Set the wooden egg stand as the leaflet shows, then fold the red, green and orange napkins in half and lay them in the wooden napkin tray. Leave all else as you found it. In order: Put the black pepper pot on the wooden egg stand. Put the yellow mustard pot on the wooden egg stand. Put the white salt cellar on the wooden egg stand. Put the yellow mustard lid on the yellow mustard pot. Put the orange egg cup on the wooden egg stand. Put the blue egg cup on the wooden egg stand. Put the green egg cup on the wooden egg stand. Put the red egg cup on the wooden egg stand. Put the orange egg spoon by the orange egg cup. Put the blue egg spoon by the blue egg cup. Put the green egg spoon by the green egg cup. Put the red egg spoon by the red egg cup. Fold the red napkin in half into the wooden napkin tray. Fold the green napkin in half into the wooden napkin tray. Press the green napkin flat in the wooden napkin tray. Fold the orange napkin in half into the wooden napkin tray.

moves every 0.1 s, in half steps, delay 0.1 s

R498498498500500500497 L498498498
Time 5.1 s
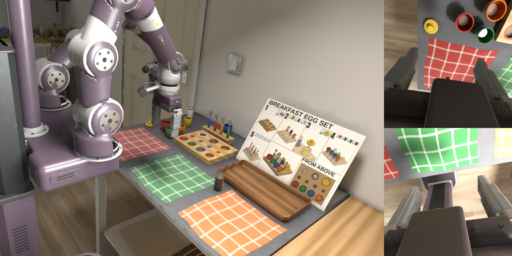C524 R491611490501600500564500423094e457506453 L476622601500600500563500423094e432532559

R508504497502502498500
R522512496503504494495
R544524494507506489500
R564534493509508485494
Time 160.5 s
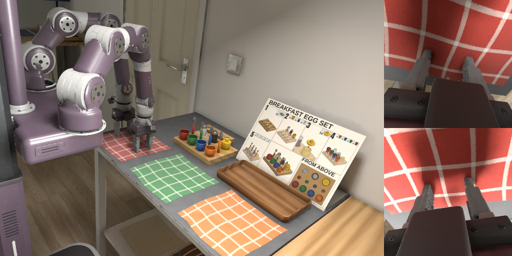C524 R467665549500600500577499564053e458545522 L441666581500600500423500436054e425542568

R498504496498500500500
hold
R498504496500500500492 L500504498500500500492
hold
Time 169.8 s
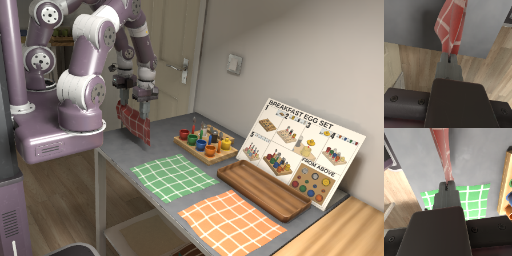C524 R467627549501600500577500564002e451518507 L441628581500600500423500437002e409514557

hold
hold
hold
hold
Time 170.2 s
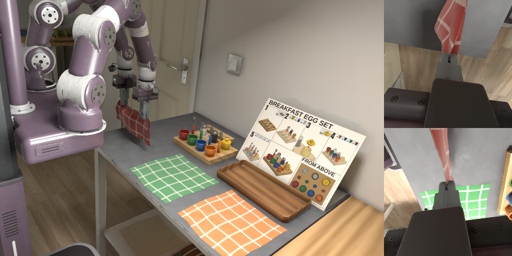C524 R467627549501600500577500564002e452518507 L441627581500600500423500437002e408514557

hold
hold
B500499500
B500494500
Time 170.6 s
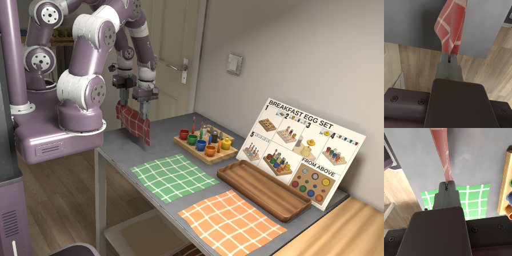C524 R467627549501600500577500564002e451518507 L441628581500600500423500437002e408514557

B500485500
B500475499
R503500492502500502500 B499465499
B499457499
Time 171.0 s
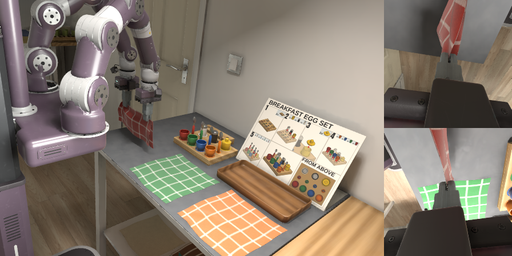C524 R472627543501600500577500564002e455518502 L446628575500600500423500437002e412514552

R502498496 B499449499
L500498498 B500442499
B499437499
B499434498
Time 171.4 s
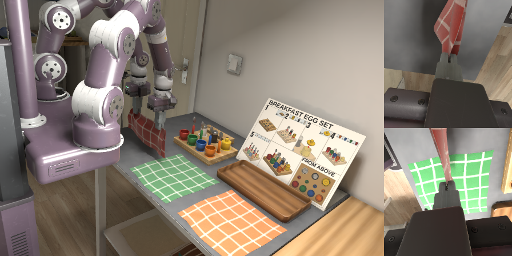C524 R487627525500600500577500564002e469518485 L461628557500600500422500437002e426514536

B499432498
B499431499
B499432499
B499434498
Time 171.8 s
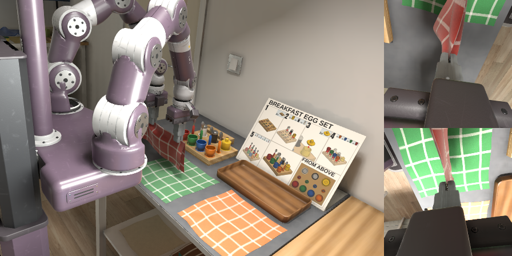C524 R506627502500600500577500563002e487518463 L480628534500600500422500437002e445514514

B500439498
B500444499
B499451499
R496498500 B499460499
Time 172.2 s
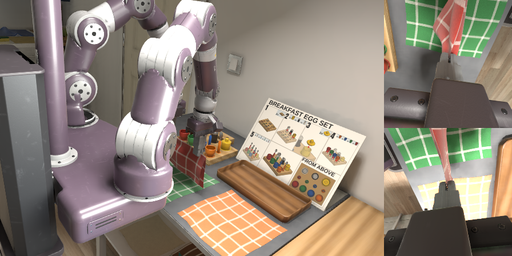C524 R523627481500600500578500563002e505518442 L497627514500600500422500438002e462514493

B500468499
B500478500
B500489500
hold
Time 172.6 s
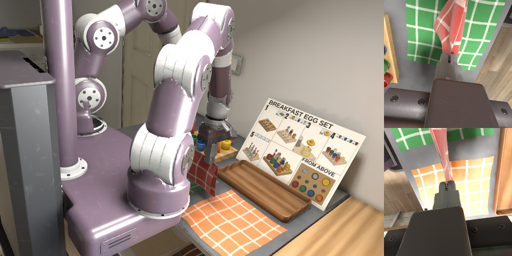C524 R530627472500600501578500563002e513518431 L505627504500600500422500438002e471514482

hold
hold
hold
hold
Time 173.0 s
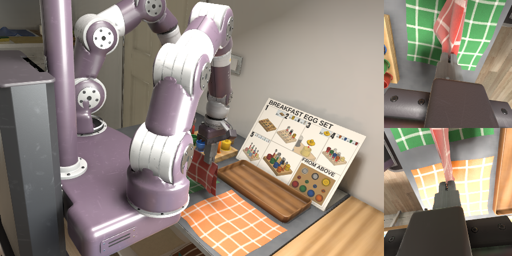C524 R530627472500600500578500563002e514518430 L504628505500600500422500438002e472514481

hold
hold
hold
hold
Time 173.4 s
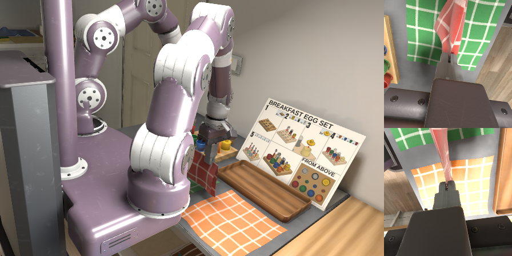C524 R530627472500600500578500563002e514518430 L505628504500600500422500438002e472514481

hold
hold
hold
hold
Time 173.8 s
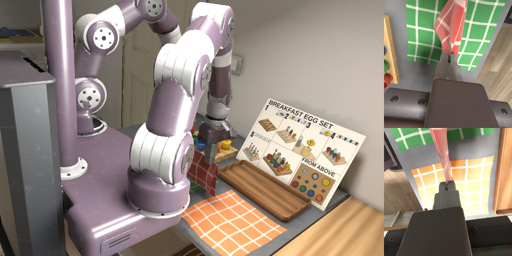C524 R530627472500600500578500563002e514518430 L505628504500600500422500438002e472514481

hold
hold
hold
hold
